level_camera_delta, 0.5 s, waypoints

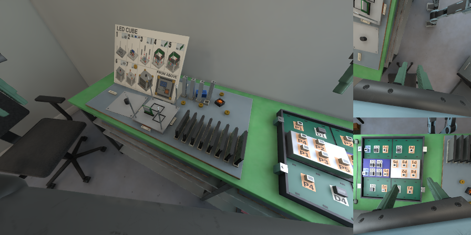R 496 204 259, -8 94 -34, -98 0 22, 74. L -356 176 179, 0 100 0, -35 0 -94, 26. Base. Head 6 51. Camera 1260, 0 77 63, 100 0 0

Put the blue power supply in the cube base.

R500500499 L500500500500500500500 B514520506
